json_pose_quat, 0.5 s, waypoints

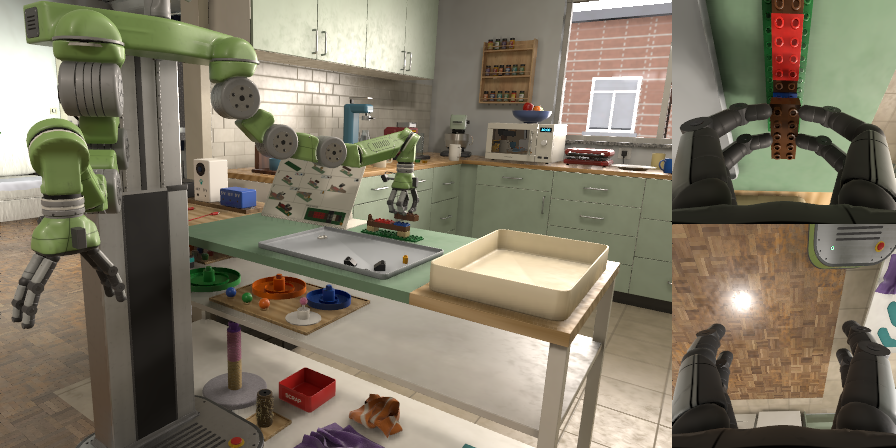R 353 -394 97, 0 0 -100, 0 100 0, 126, tips 18 -74 147, 18 74 147, -18 74 147, -18 -74 147. L 313 747 82, 0 -1 -100, -2 100 -1, 26, tips 18 22 130, 18 -20 130, -18 -20 130, -18 21 130. Base. Camera 1162 -743 407, -59 78 -21, 79 61 3
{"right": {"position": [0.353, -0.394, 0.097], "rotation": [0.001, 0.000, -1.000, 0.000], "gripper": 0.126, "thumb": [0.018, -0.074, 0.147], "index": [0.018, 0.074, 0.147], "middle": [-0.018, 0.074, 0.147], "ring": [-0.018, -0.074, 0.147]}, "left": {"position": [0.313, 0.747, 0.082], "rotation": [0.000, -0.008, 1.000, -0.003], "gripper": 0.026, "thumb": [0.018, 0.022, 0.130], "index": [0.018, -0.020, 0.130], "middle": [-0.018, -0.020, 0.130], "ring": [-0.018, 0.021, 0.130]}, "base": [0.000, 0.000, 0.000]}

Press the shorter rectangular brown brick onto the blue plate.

{"right": {"position": [0.353, -0.393, 0.097], "rotation": [0.000, 0.000, -1.000, 0.000]}, "left": {"position": [0.314, 0.747, 0.075], "rotation": [0.000, -0.007, 1.000, -0.001], "gripper": 0.011, "thumb": [0.018, 0.014, 0.126], "index": [0.018, -0.009, 0.124], "middle": [-0.018, -0.007, 0.124], "ring": [-0.018, 0.009, 0.124]}}
